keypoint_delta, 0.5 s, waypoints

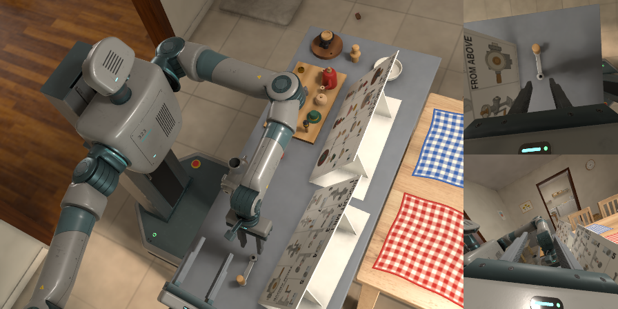R -254 1087 335, 46 0 89, 74 55 -39, 70. L -210 1408 439, -9 98 -18, -90 0 44, 46. Base. Camera 2275, -17 86 47, 98 19 0

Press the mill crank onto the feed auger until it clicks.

R500500500 L494571488500499498500499498 B500500500
